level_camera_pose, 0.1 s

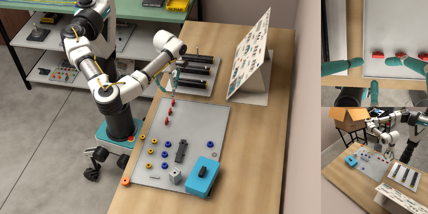R -74 1281 1319, 1 100 1, -69 1 -73, 45, tips 0 -29 199, 25 14 199, -25 14 199. Base. Camera 1375, -7 72 69, 100 9 0
R482820580501600501431501427045t500500500i500500500m500500500 B500500500

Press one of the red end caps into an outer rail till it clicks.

R480828578500600500428500430046m499500500
